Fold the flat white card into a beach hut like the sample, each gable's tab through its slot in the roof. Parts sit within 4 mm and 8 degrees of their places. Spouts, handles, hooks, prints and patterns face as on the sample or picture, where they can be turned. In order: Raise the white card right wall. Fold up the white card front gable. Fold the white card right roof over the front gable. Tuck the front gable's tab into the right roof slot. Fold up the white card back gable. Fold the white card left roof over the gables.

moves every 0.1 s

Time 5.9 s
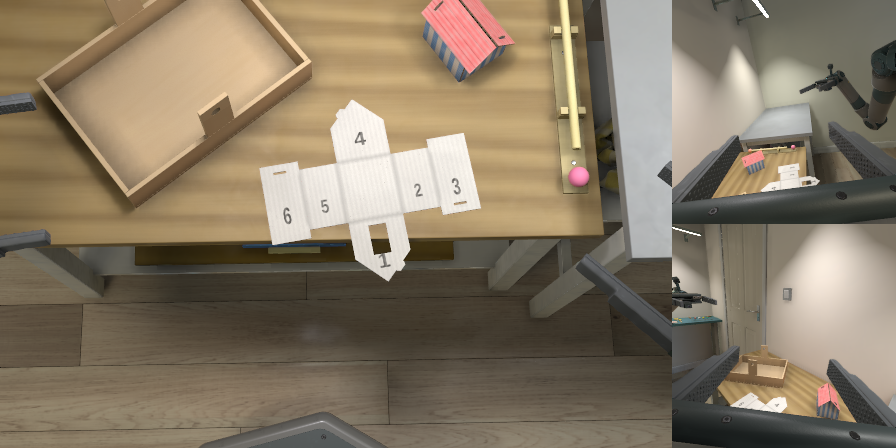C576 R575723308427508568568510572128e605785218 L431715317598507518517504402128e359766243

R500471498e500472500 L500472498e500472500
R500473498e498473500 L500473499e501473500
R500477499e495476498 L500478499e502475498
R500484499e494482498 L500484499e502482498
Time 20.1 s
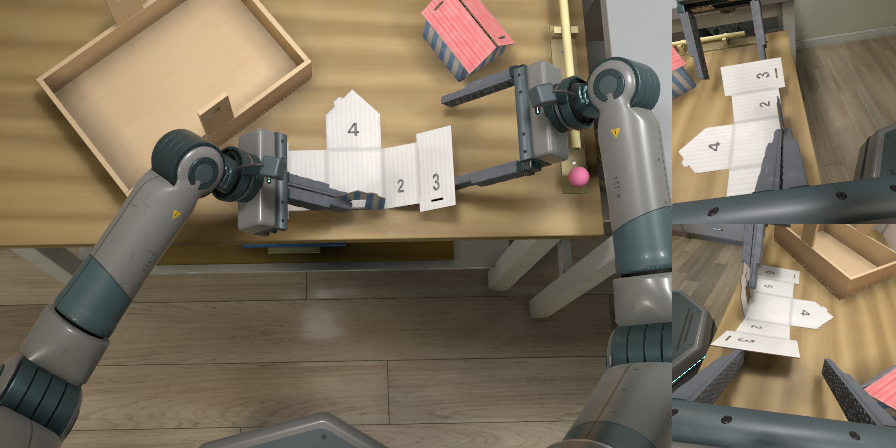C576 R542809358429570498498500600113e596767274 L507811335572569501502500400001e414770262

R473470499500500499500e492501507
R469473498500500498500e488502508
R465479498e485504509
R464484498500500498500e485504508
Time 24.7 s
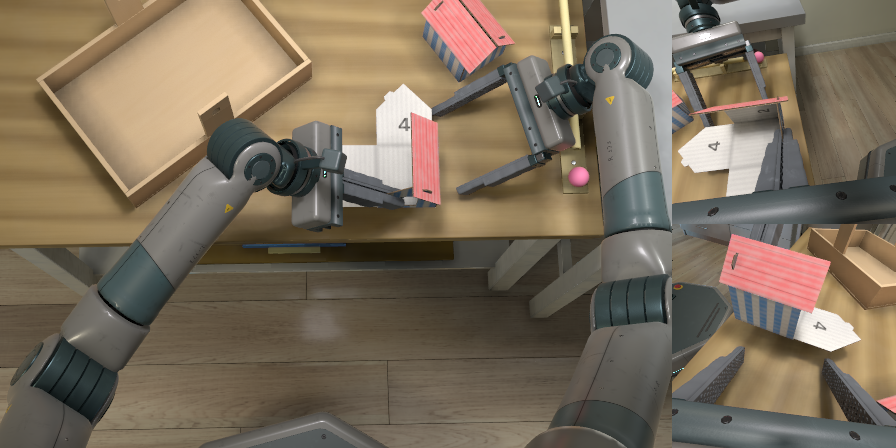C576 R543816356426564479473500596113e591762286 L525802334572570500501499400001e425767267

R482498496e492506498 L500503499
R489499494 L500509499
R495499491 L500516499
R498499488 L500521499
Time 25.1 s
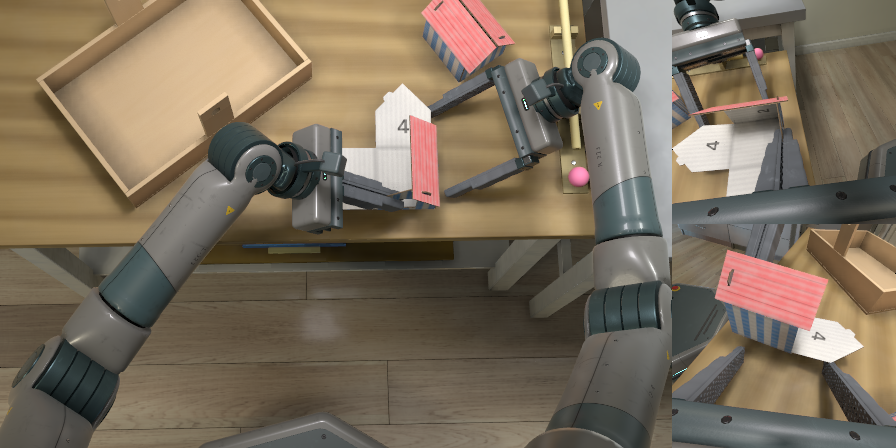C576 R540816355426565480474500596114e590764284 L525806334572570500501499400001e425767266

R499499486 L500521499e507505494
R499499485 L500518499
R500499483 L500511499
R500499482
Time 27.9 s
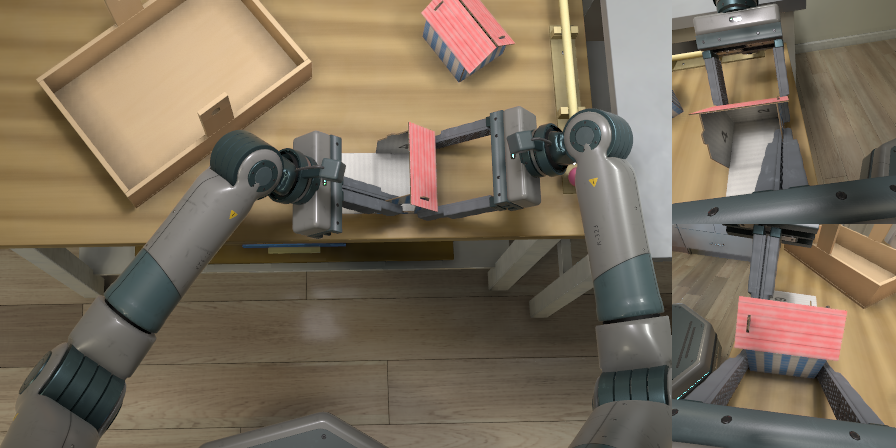C576 R534817346423564499500501600093e593774261 L525811334572570500501499400002e427769265

L491497499501500500540
L481495500500500500540
L470494501500500500540
R502499500 L463495502500500500540
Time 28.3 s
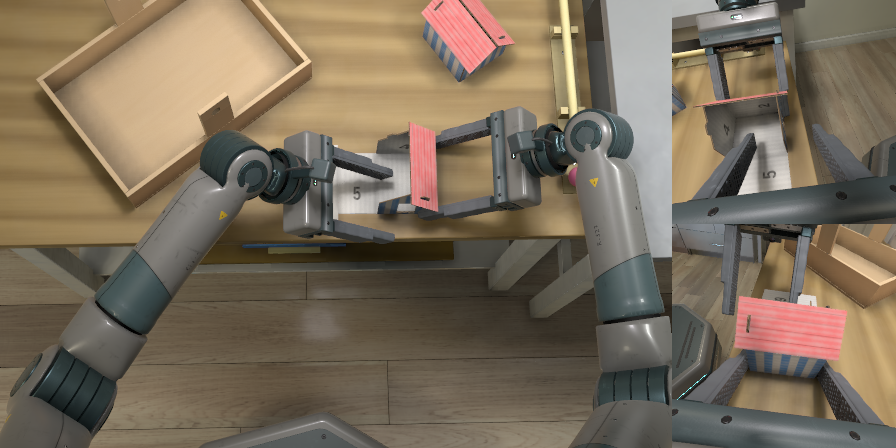C576 R534817345423564499500501600093e593774261 L520810334572570500501500400082e423769264

R508499501500499500500 L460499503501500500531
R515499502 L461503503500500501500
R521498503 L465507503500500503500
R524497504500499500500 L469508503500499503500
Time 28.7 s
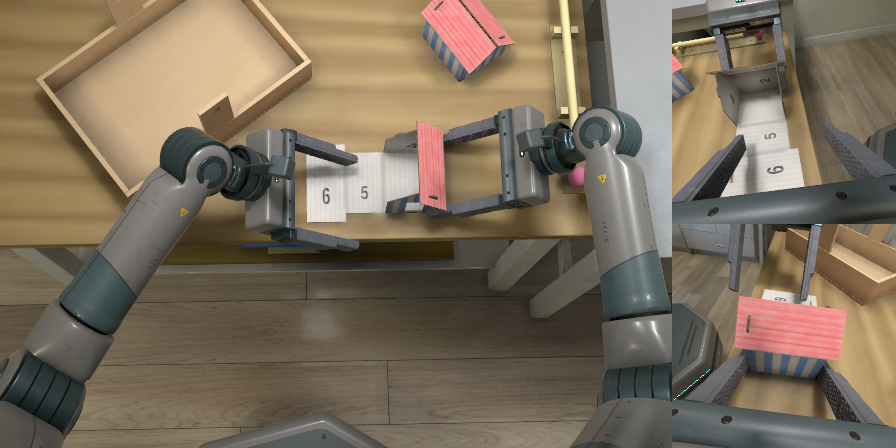C576 R538817346423564498499501600093e595773262 L508811335571570501501500400113e414769263

R523496504 L475510503500499504500
R519494504 L479511502e494500498
R513490502 L485510501500499503500
R509485501 L488509500
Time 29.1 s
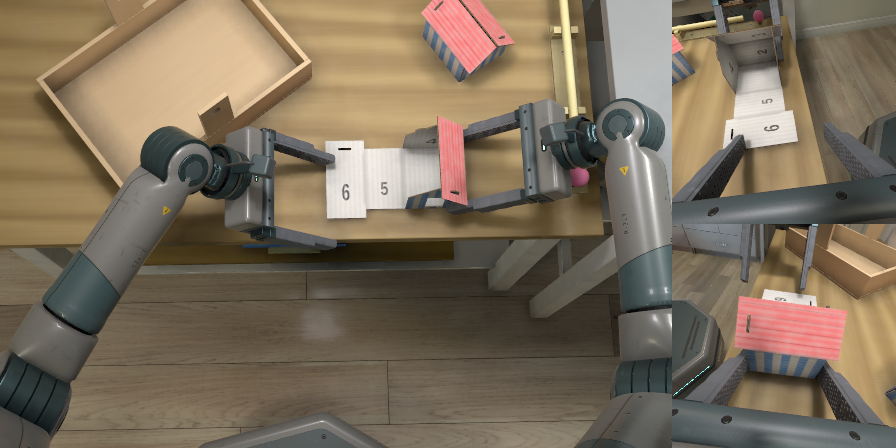C576 R544816348423564498498501600093e598770264 L501814336568573501502500400113e411769262

R505480500 L493506499500500502500
R503478500e504496504 L497504499
R502481500e502497504 L503501499500500501500
R501486500500499500500 L509499500
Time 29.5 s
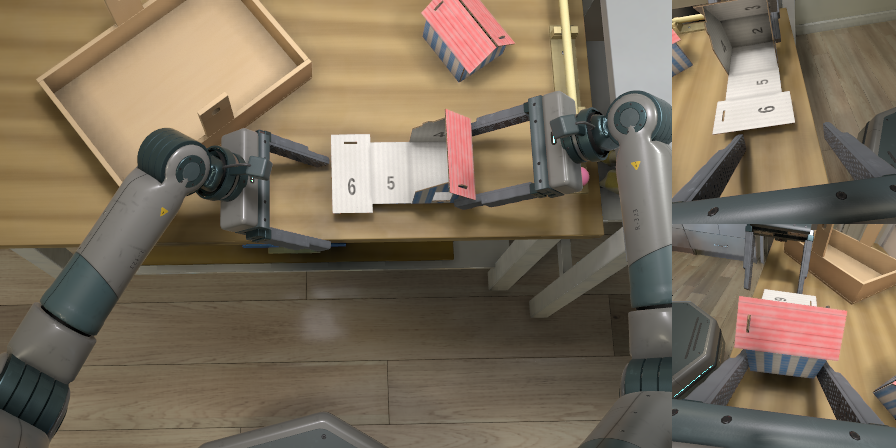C576 R546810348423564498498501600093e600769264 L499816336567574501502500400113e411769262

L513498500
L514497500
R499501499 L513496499
R500505499 L510494499
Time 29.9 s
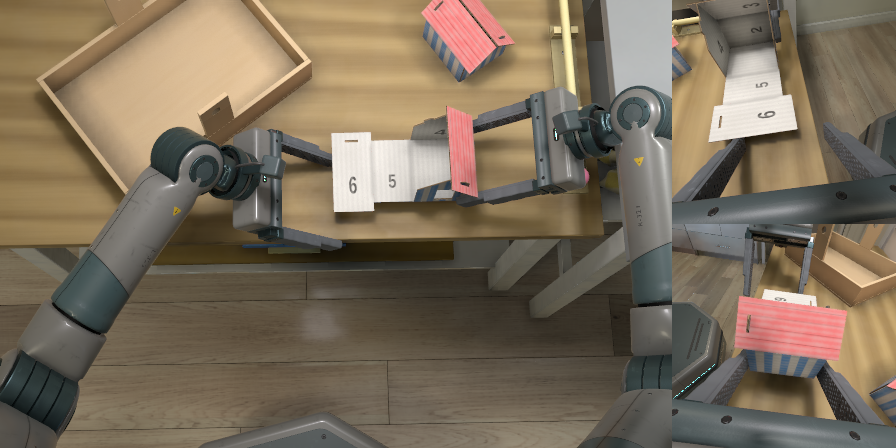C576 R546808348423564497497501600093e600768265 L504816337567574501503500400113e414769263

R499512498 L507492499
R498519498 L507489499
R497522498 L509485499
R497521499 L511482499
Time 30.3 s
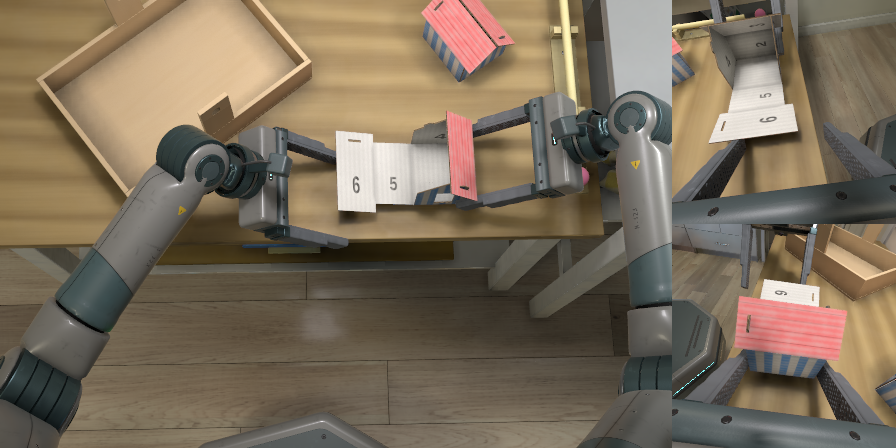C576 R547812348424564497497501600093e599769265 L505814337567574502503500400113e414768264

R498515499 L516476499
L520471499
L526470499
L529472499500500499500e521493511
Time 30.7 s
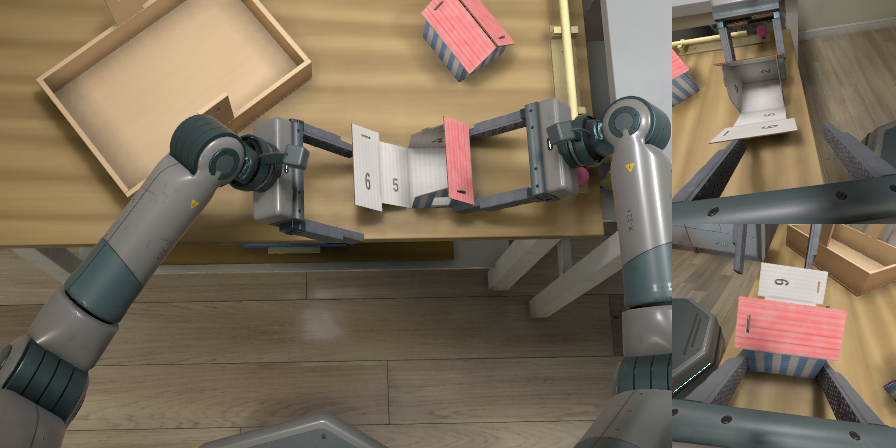C576 R546817348423564497497501600093e598770265 L512805337567574502503500400113e417766267

L533478500e525494510
L535482500e528494509
L535488500
L533493500501500499500
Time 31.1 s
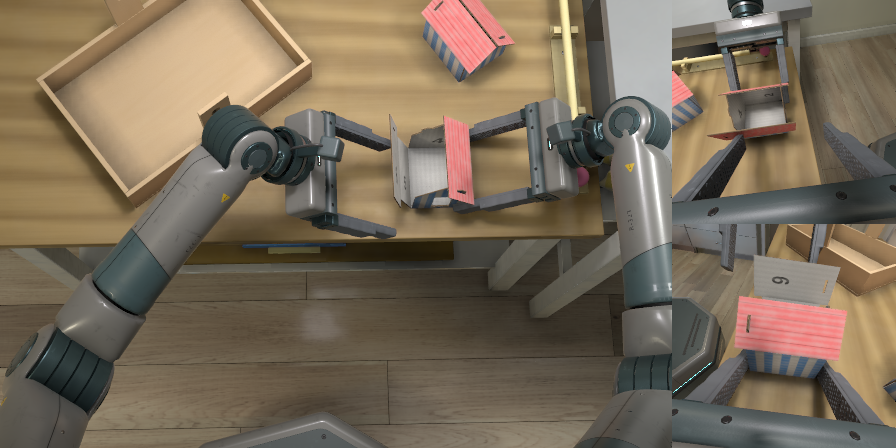C576 R546817348423564497497501600093e598770265 L522799337567574502503500400113e425764270

L528497500
L522499500
L516500499
L512502499
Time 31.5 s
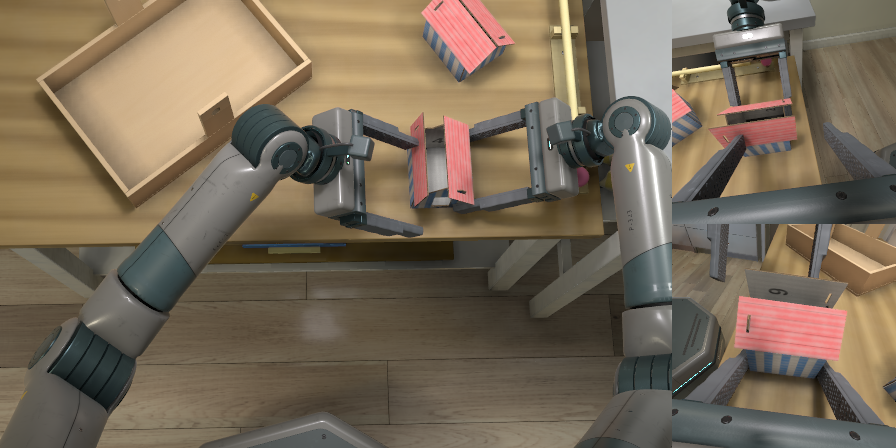C576 R546817348423564497497501600093e598770265 L530799337568573502503500400113e431763271

L510503499
L508503499
L506503499
hold
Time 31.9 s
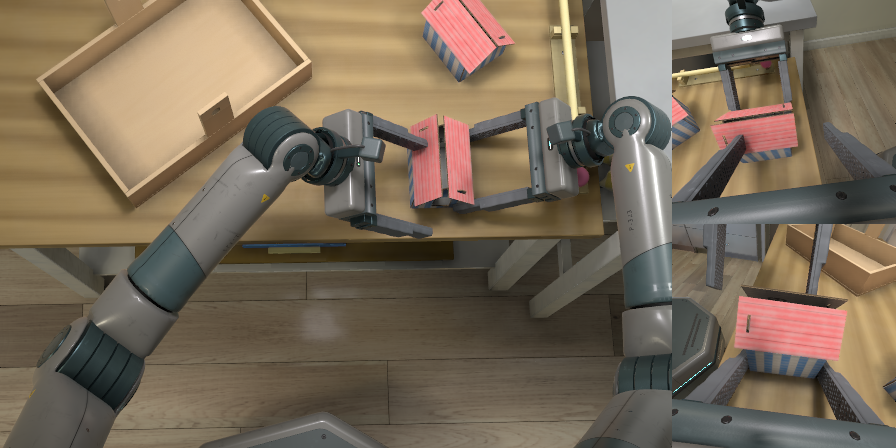C576 R546817348423564497497501600093e598770265 L533800337568573502503500400113e433763271

L502501499
hold
hold
L500499499
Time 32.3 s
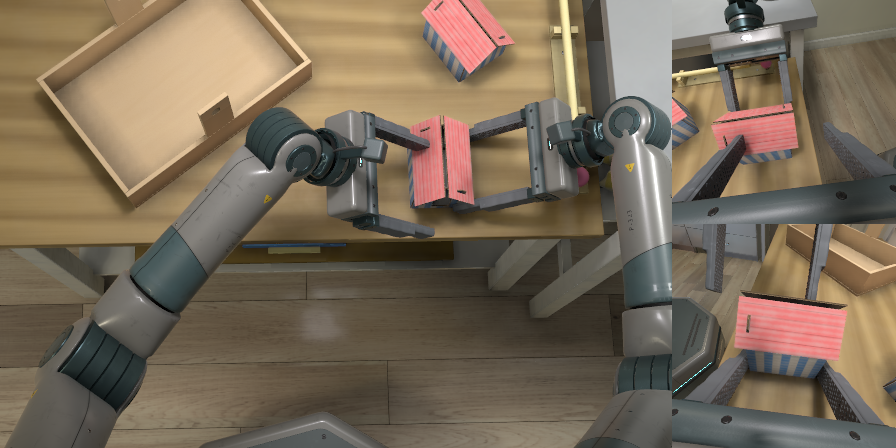C576 R546817348423564497497501600093e598770265 L534801337568573502503500400113e434763271

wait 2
L500499499
L501500499
L502501499
L503502499
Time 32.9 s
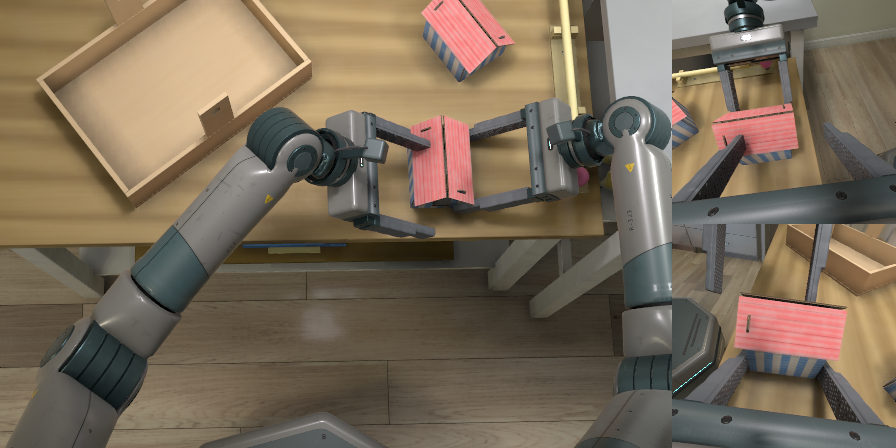C576 R546817348423564497497501600093e598770265 L534801337568573502503500400113e434763271

L503502499
L503502499
L503502499
hold
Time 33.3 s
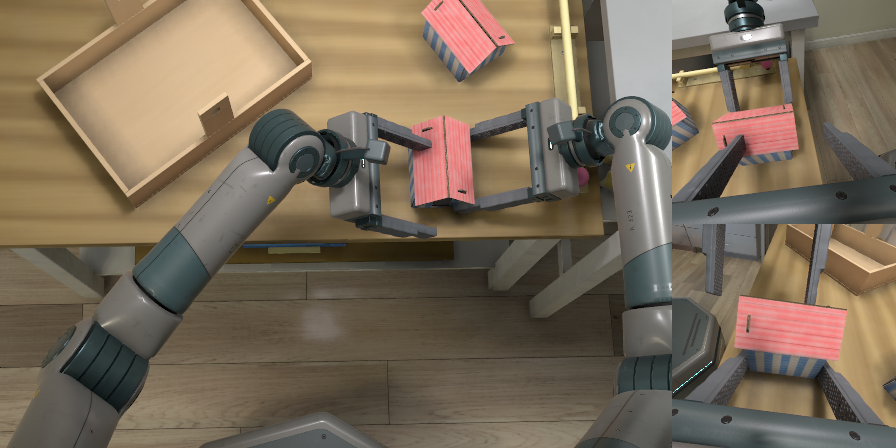C576 R546817348423564497498501600093e598770265 L535801338568573503504501400113e434763271

L502502499499501500500
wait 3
R500499499500500500500
hold
hold
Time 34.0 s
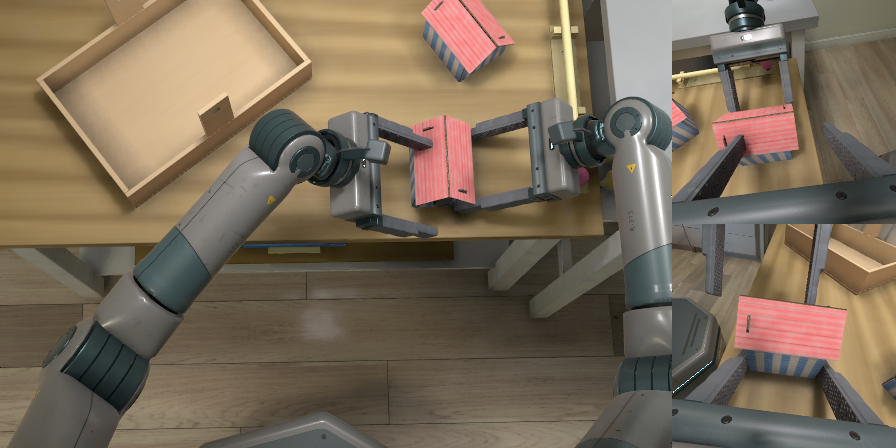C576 R547817348423564498498501600093e599770265 L535801338568573503503501400113e435763271

R499499499 L501502498
hold
R500499499
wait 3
R499499499500500500520 L496498498
L492494498
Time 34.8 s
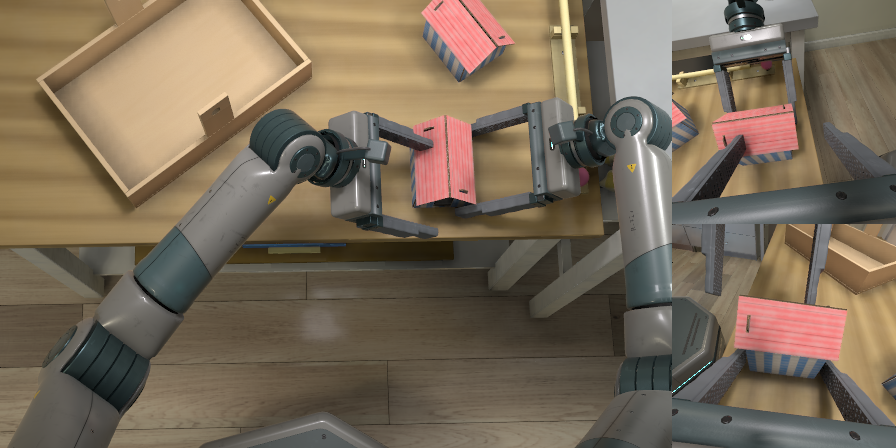C576 R547817348423564498498501600113e599770265 L535801337568573503503501400113e435763271

L486487498
R501497498 L483480498
R507492498 L482474498
R516486499 L483470499
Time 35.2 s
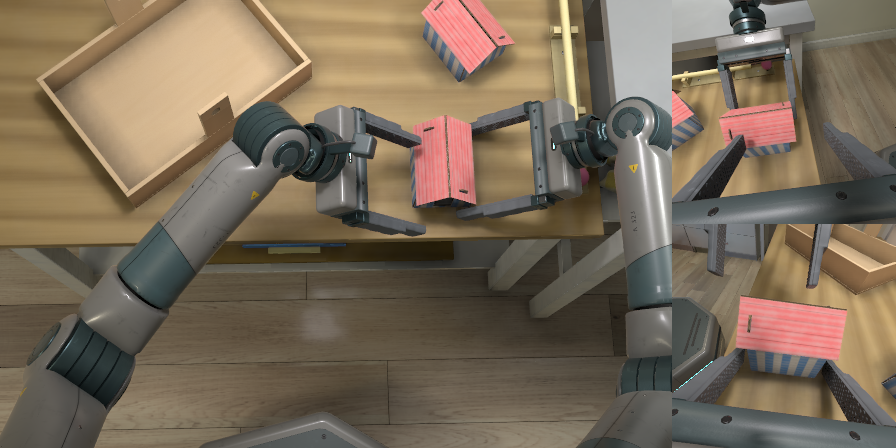C576 R548816348423564498498501600113e599770264 L530796337568573502503500400113e430762272

R523480500 L484464499
R527475500 L484460499
R526470500 L484458498e489490510
R523464500 L486457498e492489510
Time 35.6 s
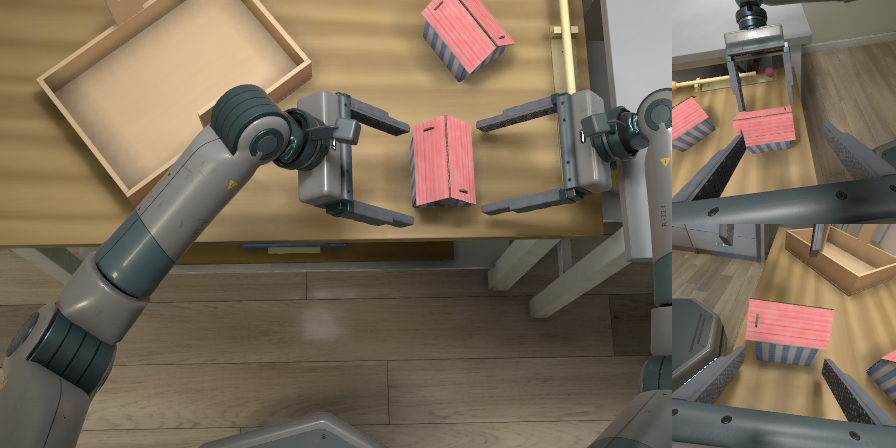C576 R555810348423564498498501600113e604766264 L526785337568573502503500400113e425759275

R521457500 L488461498
R518452500e515484506 L490467499
R515456500 L493477499
R511463499500499500500 L495486499
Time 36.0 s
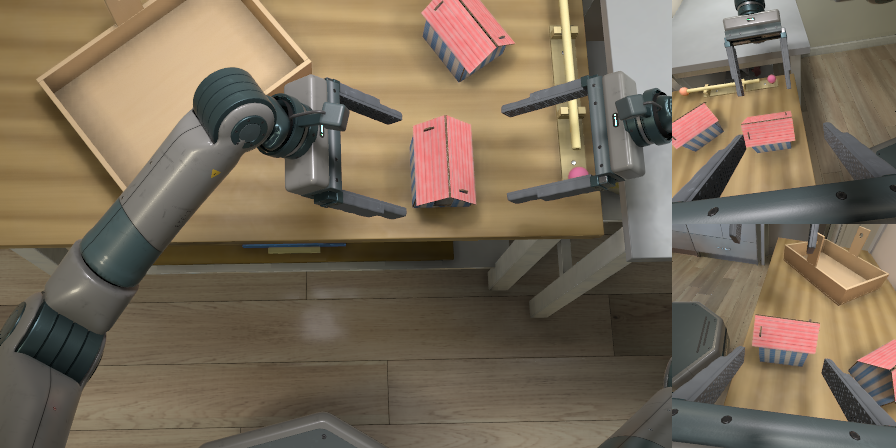C576 R562794349423564498498501600113e610761265 L522773337568573502503500400113e423756277

R506477499 L497493499
R503487499
hold
hold
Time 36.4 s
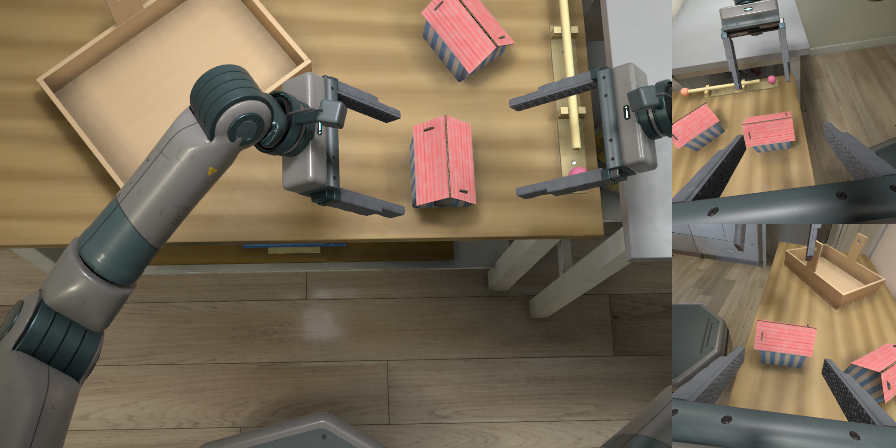C576 R563790349424564497497501600113e612758266 L522772337568573502503500400113e423756278

hold
hold
hold
hold
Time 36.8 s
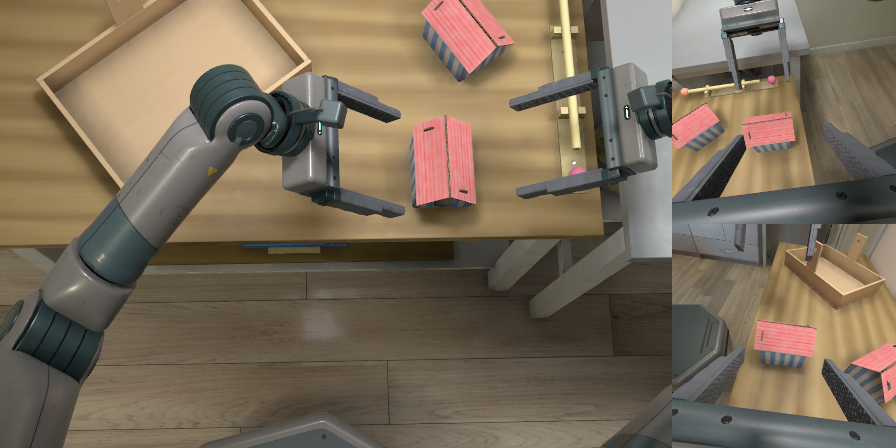C576 R563790349423564497497501600113e612758266 L522772337568573502503500400113e423756278

hold
hold
hold
hold
